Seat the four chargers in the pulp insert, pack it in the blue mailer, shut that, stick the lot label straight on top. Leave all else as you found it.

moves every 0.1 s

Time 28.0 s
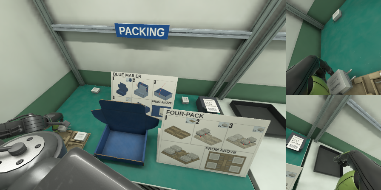C545 R637558289500600501545499589096t515488623i521606624m504606625r487607622l472604602e628553204 L378638325474597496515500401027t515482624i515425625m506456566r490458558l479459553e373541249

L493497490500518500500t500494499
L494499491500517500500t501491499i501508499
L495501492500516499500t501488498i501510498m500500498r499499499l500500499
L497503495500513499500i501511498r499499498
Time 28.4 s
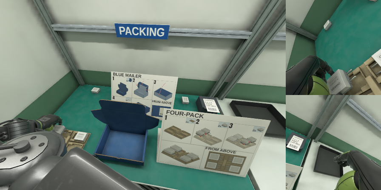C545 R637558289500600501545499589096t515488623i521606624m504606625r487607622l472604602e628553205 L376638322474597503490500401026t515482624i515425625m506456565r490458558l479459553e375536245

L498503497500509500500m500500497l500499498
L500502499m500499498r500499498
hold
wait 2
Lt500490499i501510499
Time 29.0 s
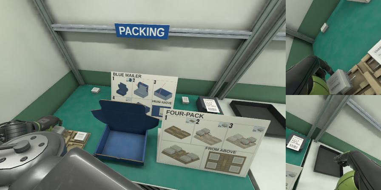C545 R637558289500600501545499589096t515488623i521606624m504606625r487607622l472604602e628553204 L376639321474597504484500401027t515481624i515425625m506455563r490457556l478458551e375536244

L501500500
L501506499500500499500
L501511499t501491499i501509499
L501511499t501493499i501507499
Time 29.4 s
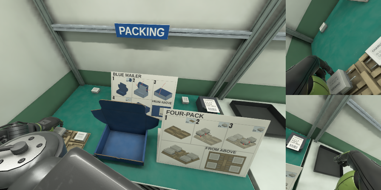C545 R637558289500600501545499589096t515488623i521606624m504606625r487607622l472604602e628553205 L376642321475597504484500401027t515482624i515425626m506455563r490457556l478458551e375538244

L501509500t501494499i501506499m500501502r500501501l500501501
L500508500501500500500t500495499i500505499m500501503r500501502l500501502
L500508500t500496499m500501504r500501503l501501503
L500509500t500493499i500507499
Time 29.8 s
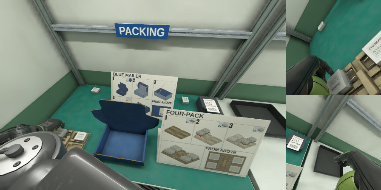C545 R637558289500600501545499589096t515488623i521606624m504606625r487607622l472604602e628553205 L376646321475597505484501401027t515482624i515425625m506456566r490458559l479459553e374543243

L500509500t500490499i501509499m500500501l501500500
L501505500t500488498i501511498m500499498r500499498
L501501500m500500497l500499498
Lt501490499i502510499m500500497r500499498
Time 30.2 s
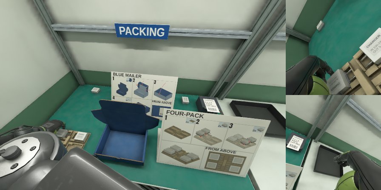C545 R637558289500600501545499589096t515488623i521606624m504606625r487607622l472604602e628553205 L376648321475597505484501401026t515481624i515425625m506456565r490457557l479459552e374546243

Lt501491499i502509499m500500498r500500498
Lt501494499i501507499r500500499
Lt500498500i500502500m500500501r500500501
L500498500t500501500i499499500r500500501
L500493500t500503500i500497500
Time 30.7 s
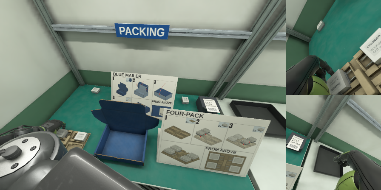C545 R637558289500600501545499589096t515488623i521606624m504606625r487607622l472604602e628553204 L376648321475597505484501401029t515483624i515424626m506456564r490457557l478458552e374546243

L501488501t500505500i500495500
L502482507t500516500i500484500m500501504r500502503l501502503
L502478516t500515500i500484500m500500506r500502504l500501503
L505484532m500500506r500501503l501502503
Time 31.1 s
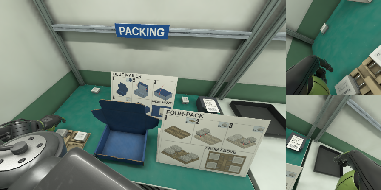C545 R637558289500600501545499589096t515488623i521606624m504606625r487607622l472604602e628553205 L377640326475597505484501401051t515498625i515408626m506456569r490459561l479460554e374539246

L508493546i500497500m500500505r500500502l500501504
L510499553500501500500m500500504r500500502l500501504
L509500554500502501500
L510499554500502501500r500500502
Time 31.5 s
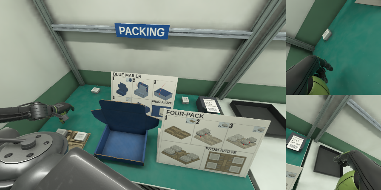C545 R637558289500600501545499589096t515488623i521606624m504606625r487607622l472604602e628553204 L381640348475597505483501402054t515500624i515407626m506456574r490459563l478461558e374538266

L511498553500502501500i500500499r500500502l500500501
L512497552500502500500r500500502
L512495552500502500500r500500502
L513494551e508521530
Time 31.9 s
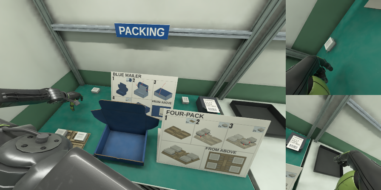C545 R637558289500600501545499589096t515488623i521606624m504606625r487607622l472604602e628553204 L386639371475597505480500402054t515500624i515407625m506456574r490459565l478461559e377542286

L513493551501502501500
L513491552
L512492551
L513492551500502500500
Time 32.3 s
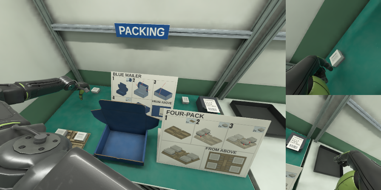C545 R637558289500600501545499589096t515488623i521606624m504606625r487607622l472604602e628553204 L392636393476597505478500402054t515500624i515407625m506456574r490459566l478461559e382554298

L512493551
L512495549501502501500
L511497545
L508502534
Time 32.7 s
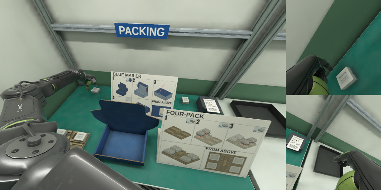C545 R637558289500600501545499589096t515488623i521606624m504606625r487607622l472604602e628553204 L398635413476597506476500403054t515500624i515407625m506456574r490459566l478461559e395566313

L505506521
L501504510
hold
hold
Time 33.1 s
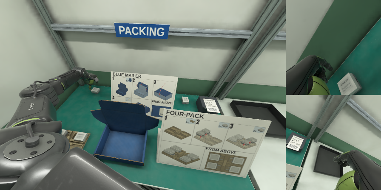C545 R637558289500600501545499589096t515488623i521606624m504606625r487607622l472604602e628553203 L399637418475597506476500403054t515500624i515407625m506456574r490459566l478461559e402570318

L500499498
hold
L500500499t500494500i500508500
L499508499t500488500i500514500
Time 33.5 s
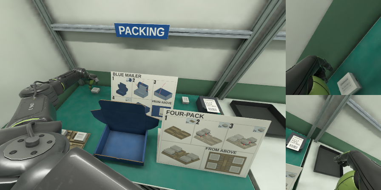C545 R637558289500600501545499589096t515488623i521606624m504606625r487607622l472604602e628553204 L399637418475597506476500403048t515497624i515411625m506456574r490459566l478461559e401570318

L499516499t500488500i500513500
L499521499t500489500i500512500
L499520499500499500500t500490500i500505500
L500516499t500498500i500504500
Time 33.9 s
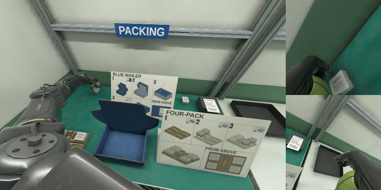C545 R637558289500600501545499589096t515488623i521606624m504606625r487607622l472604602e628553204 L398646418475597506476500403028t515483624i515424625m506456574r490459566l478461559e405575319

L500509499t500498500i500502500
L500504499t501497500i501506500
Lt501484497i502516497m500500498r500500498l501499498
Lt502474494i503525493m500500497r500500497
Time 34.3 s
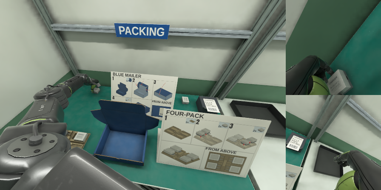C545 R637558289500600501545499589096t515488623i521606624m504606625r487607622l472604602e628553204 L398648418475597506476500403026t515482624i515427625m506456573r490459565l479461558e407576320

Lt502477495i503522494m500500497l501499497
Lt501482497i502518496m500500497r500500497
Lt502486497i502514497m500500497r500500497l500500498
Lt501489498i501512498m500500497l500500498
L500497498t501491499i501509499m500500497r500500497l500500498
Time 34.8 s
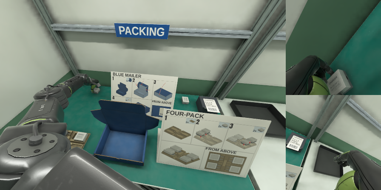C545 R637558289500600501545499589096t515488623i521606624m504606625r487607622l472604602e628553204 L398648418475597506476500403026t515482624i515427625m506456568r490459561l479460555e407576320

L502488498t501492499i501508499m500500497l500499498
L506477496t501493499i501508499m500500497r499499497l500499498e485483494
L517471490t501493499i501507499m500500497l500499498
L528471482t500494499r500499498l500499498
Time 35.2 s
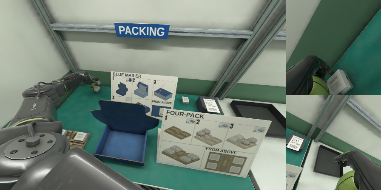C545 R637557289500600501545499589096t515488623i521606624m504606625r487607622l472604602e628553203 L402641416475597506476500403027t515483624i515426625m506456565r490459558l478459552e401570317

L536472477500501500500t500493499m500499498r500499498
L538474475
L536472473t501491499i501508498r500499499
L533470472t501488499i501511498
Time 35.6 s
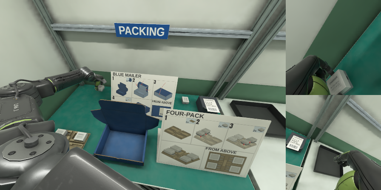C545 R637557289500600501545499589096t515488623i521606624m504606625r487607622l472604602e628553204 L417630405474596507475500403028t515483624i516426625m506455563r490458556l478458551e392563311

L529470472
L526474474t501487498i501513498
L521482480500501499500t501488498i501512498
L515492486t501489498i501511498
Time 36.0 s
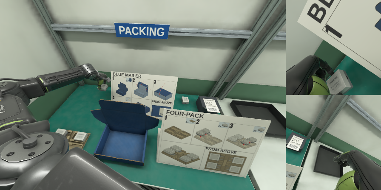C545 R637557289500600501545499589096t515488623i521606624m504606625r487607622l472604602e628553204 L428620395475597507475501403027t515482624i516426625m506455563r490457556l478458551e388559307

L508497492t500491499i500510499
Lt500492499i500509499
hold
L500499499t500494499i501507499m500500501r499500501
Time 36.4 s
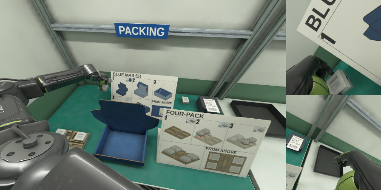C545 R637558289500600501545499589096t515488623i521606624m504606625r487607622l472604602e628553204 L430619393475597507475500403027t515483624i515426626m506455563r490457556l478458551e388558306

Lt500496499i501505499m500501502r500500502l500501501
Lt500497499i501504499m500501504r500501503l501501503 B500499504
Lt500496500i500503499m500501504r500501504l501501503 B499498511
Lt500492499i500506499 B498497520
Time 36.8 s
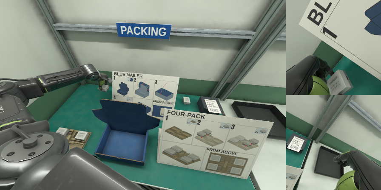C545 R637558289500600501545499589096t515488623i521606624m504606625r487607622l472604602e628553203 L430620393475597507475500403028t515484624i515426625m506456567r490459560l479459554e388558307

Lt501488499i501510498m500499500r499500500 B497496528
Lt501486498i502513498m500499498r500499498l500500498 B496494536
Lt501487498m500500497r500499497 B496493543
Lt500489498i501512498m500500497 B495492550
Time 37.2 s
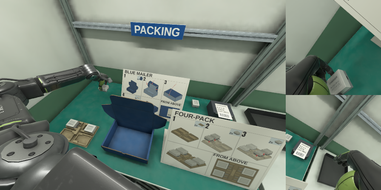C545 R637557289500600501545499589096t515488623i521606624m504606625r487607622l472604602e628553202 L430619393475597507475500403027t515482624i515427625m506456565r490458558l478459552e389558309

Li501511498r500499498l500499499 B494491556
Lt500491499i501510498r500499498l500499499 B494490562
Lm500500499 B494489567
Lt501492499i501509498 B493488572
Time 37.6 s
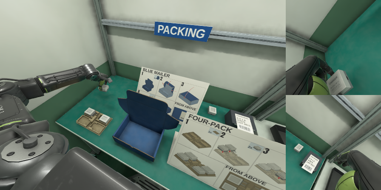C545 R637557289500600501545499589096t515488623i521606624m504606625r487607622l472604602e627553201 L430620393475597507475500403027t515483624i515427625m506455563r490457556l478458551e390558310

Li501508499 B493488576
B493487579
Lt501489499i501509499 B493487581
Lt500490499 B492486583
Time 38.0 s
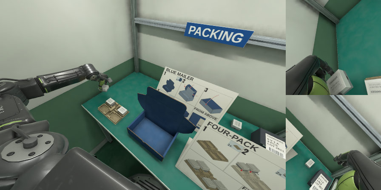C545 R637557289500600501545499589096t515488623i521606624m504606625r487607622l472604602e627553200 L430620393475597507475500403027t515483624i515426625m506455563r490457556l478458551e390558310

Lt500491499 B492486583
Lt500492499i501509498 B492486583
Lt500493499i500508499m500500501 B493487583
Lt500494499i500507499r500501501l501500501 B493487581
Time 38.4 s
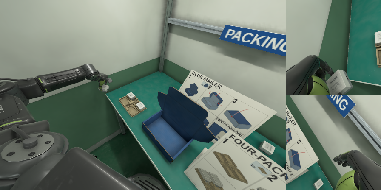C545 R637557289500600501545499589096t515488623i521606624m504606625r487607622l472604602e627553201 L430619393475597507475500403027t515483624i515426625m506455563r490457556l478458551e390558310

Lm500500502 B493488578
Lr500501502 B493488574
Li501506499m500500502l500501501 B493488570
B494489565
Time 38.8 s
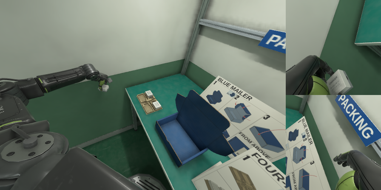C545 R637557289500600501545499589096t515488623i521606624m504606625r487607622l472604602e627553201 L430620393475597507475500403028t515483624i515426625m506455565r490458558l478459553e390558309

B494491560
Lt500493499i501507499 B495492554
Lt500492499i501508499m500500499 B495492547
Lr500499499l500499499 B496493541
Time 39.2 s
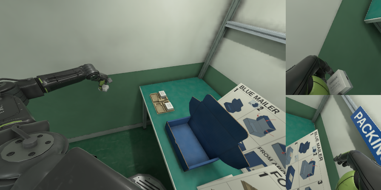C545 R637558289500600501545499589096t515488623i521606624m504606625r487607622l472604602e628553202 L430620393475597507475500403027t515483624i515426625m506455565r490458558l478459553e389558308

Lm500500498 B497495533
B498496525
B498497516
B499499508
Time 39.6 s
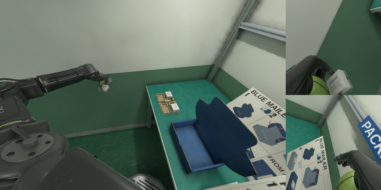C545 R637558289500600501545499589096t515488623i521606624m504606625r487607622l472604602e628553204 L430620393475597507475500403027t515483624i515426625m506455564r490457557l478458552e388558307

hold
hold
Lt501493500i501507499m500500501
hold
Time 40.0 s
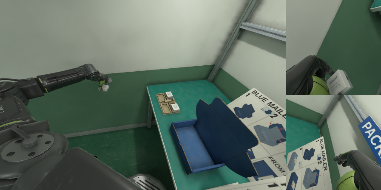C545 R637558289500600501545499589096t515488623i521606624m504606625r487607622l472604602e628553204 L430620393475597507475500403028t515483625i515426625m506455564r490457557l478458552e388558306

Ll501500501
Lt500494499
Li501506499m500500501r500501501l501501501
Lt500495499i500505499m500500502l500501501
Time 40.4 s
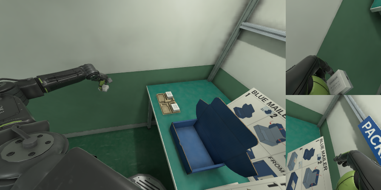C545 R637558289500600501545499589096t515488623i521606624m504606625r487607622l472604602e628553204 L430619393475597507475500403028t515483624i515426625m506455565r490458558l479459553e388558306

Lr500501502l500501501
Lt500493499i500506499
L506497497500501500500t500491499i501508499m500500499r499500500
L515494493500503500500i501509499m500500498r500499498l500499499
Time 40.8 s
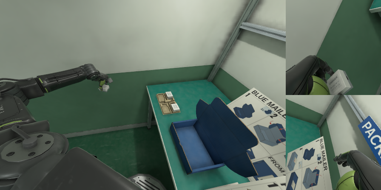C545 R637557289500600501545499589096t515488623i521606624m504606625r487607622l472604602e628553204 L431619392475597507474500404027t515483624i515426625m506455566r490458559l478460554e388559306

L527495489500507500500l500499498
L538501486500511500500m500500498r500499498
L545507484500514500500
L547509484500515500500t501494500i501506499m500500501
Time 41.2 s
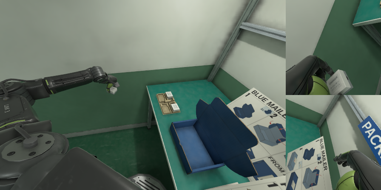C545 R637558289500600501545499589096t515488623i521606624m504606625r487607622l472604602e628553204 L448620387477597511457500410027t515483624i515427626m506455564r490457557l478459552e390561309

L548510485500515500500t501495500r500501501l501500501
L548510485500515500500i501505499m500500502r500501502l501501502
L548510485500515499500t500495499i500504499m500501502r500501502
L548510487500515499500i500503499m500501503r500500502l500501502
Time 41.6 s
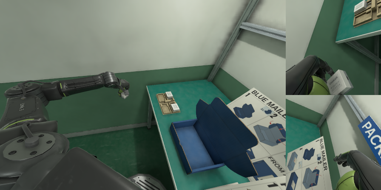C545 R637558289500600501545499589096t515488623i521606624m504606625r487607622l472604602e628553204 L469625381480597516438500421028t515484625i515426625m506456566r490458559l479460554e396566314

L548510488500516500500t500494499i500505499e522512517
L548509488500516500500t500491499i501508499m500499500e524511517
L549508488500516499500t500488498i501512498m500499498r500500498l500499499e526513516
L549508489500516499500m500500497l501499498e528513516
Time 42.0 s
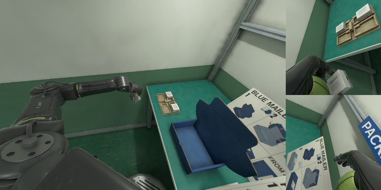C545 R637558289500600501545499589096t515488623i521606624m504606625r487607622l472604602e628553204 L490630376484597520421500438027t515483624i515427625m506455567r490458559l478459554e406572321

L549507490500516499500m500500497r500499497e530511516
L549505489500516499500t501489499m500500497l500499498
L549504489500516500500t501490499i502510498m500499498
L549504489500517500500t501491499r500499499
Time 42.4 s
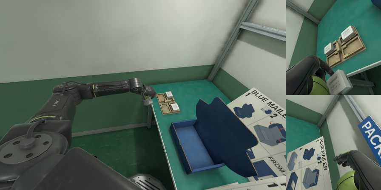C545 R637557289500600501545499589096t515488623i521606624m504606625r487607622l472604602e628553204 L512632371489597524409500459027t515483624i515427625m506455563r490457557l478458552e419576328

L549504489501517499500i501509499
L548503489501516499500t500492499i501508499
L546503489500514499500
L544505488500513499500
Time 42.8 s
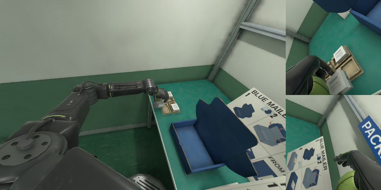C545 R637558289500600501545499589096t515488623i521606624m504606625r487607622l472604602e628553204 L533634367496597526402501481028t515483624i515426625m506455563r490457556l478458551e435579332

L535508489500509499500m500500501r499501500
L524509493t500493499i500508499e525503502
L512507496r500501501l501500501e515502501
L503502498i500507499m500501501
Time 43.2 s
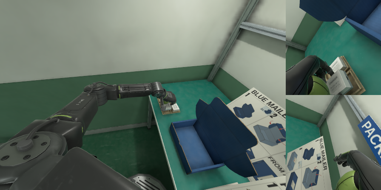C545 R637558289500600501545499589096t515488623i521606624m504606625r487607622l472604602e627553204 L542638364497597526401501487028t515483624i515427625m506455564r490458557l478458552e445581332

Ll501501501
Lt500494499i501506499m500501501r500500501
L499499500500500500500m500500502l500501501
Lt501495500r500500501
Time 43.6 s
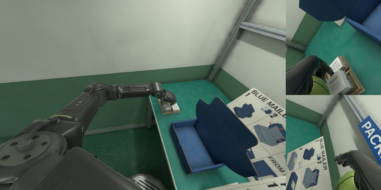C545 R637557289500600501545499589096t515488623i521606624m504606625r487607622l472604602e628553204 L543638364497597526401501487027t514484624i515427625m506456566r490458558l479459553e445581332

L500500500t501493500i501507499
L500505502501499500500t501491499
L500511504i501507499m500500499r500500499l500499499
L500512503t500492499
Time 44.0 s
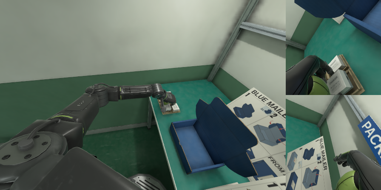C545 R637557289500600501545499589096t515488623i521606624m504606625r487607622l472604602e627553204 L543641365497596527401501486027t515483624i515426625m506456566r490458558l478459553e446583332

L499509501501500500500t500493499
L499508499t500494499i500507499l501500500
L499508499r500500501
L499509499i500506499l501501501
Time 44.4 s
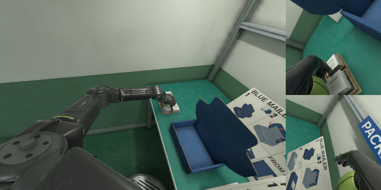C545 R637557289500600501545499589096t515488623i521606624m504606625r487607622l472604602e628553204 L543645365497596527401501486028t515484624i515427625m506456565r490458558l479459553e448584331

L498512500t501491499i501506499
Lr500500499
L498504500t501490499i501507499m500500499l500499499
Lt501489499i501508499r499499498
Lt501488499i501509499m500499498l500499498
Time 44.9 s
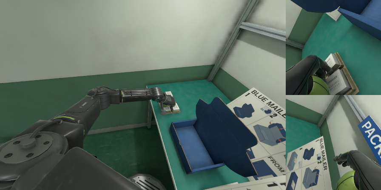C545 R637557289500600501545499589096t515488623i521606624m504606625r487607622l472604602e628553204 L543647366497596528401501486028t515484624i515428625m506456565r490458558l479459552e448586331

L498500500t501489499
L498492500r500500499
L498484500t501491499i501507498
L499479500t500493499i501507498
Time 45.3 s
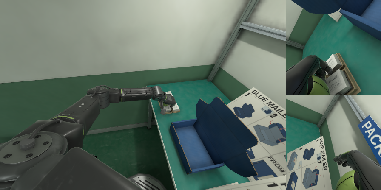C545 R637558289500600501545499589096t515488623i521606624m504606625r487607622l472604602e627553204 L543644365497596528401501486028t515483624i515427626m506455563r490457556l478458551e447584331

L499480499t500495500i500505499m500501502r500500501l500501501
L499488499t500492499i501507499r500500502l500501502
Lt500489499i501510499m500500501r500500501l500500501
Lm500500499r500500499
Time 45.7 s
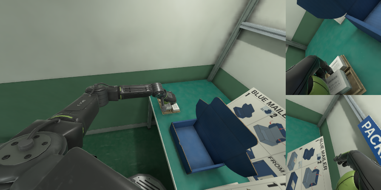C545 R637557289500600501545499589096t515488623i521606624m504606625r487607622l472604602e627553204 L543639366497596528401501486028t515483624i515427625m506456565r490458558l478459552e447582332

L499499499l500499499
L499499499499500500500t501492499i501509499
L499501500497500499500t501494499i501507499l501500500
L499502501494500498500t501495499i501505499m500500501r500500501l501501501
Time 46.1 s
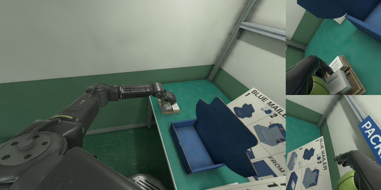C545 R637557289500600501545499589096t515488623i521606624m504606625r487607622l472604602e627553204 L543639365497597526401501486027t515483625i515427626m506456564r490458557l478458552e447582332

L498504502492499498500t500496499i500504499m500500503r500501503l501501502
L498504502492499498500t500496500i500503500m500501504r500501504l501501503
L498504502493500498500t500493499i500506499
L498503501494500498500t500490499i501509498m500500499r500499500l501500500
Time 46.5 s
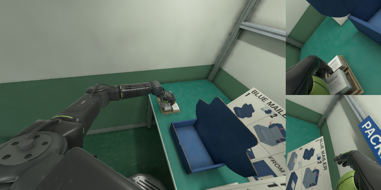C545 R637557289500600501545499589096t515488623i521606624m504606625r487607622l472604602e627553204 L543641366500599514401502485027t515484624i515426626m506457568r490459560l479460555e448583332

L498505500496499499500t500491499r500499498l500499498
L499507500498500500500t500493499i501507499
L499507500499500500500t501491499i501508499m500499498r500500498
L499507500t501490499i501509499r500500498l500500499
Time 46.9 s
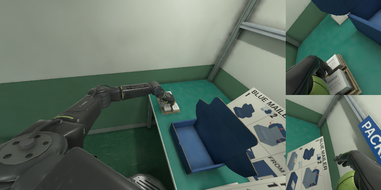C545 R637557289500600501545499589096t515488623i521606624m504606625r487607622l472604602e627553204 L543645366500600510401502485027t515483624i515426625m506456565r490458558l479459553e449585331

L499508499m500499498r500499498
L498510499l500499499
L498510499t501491499i501508499m500500499
Li501507499
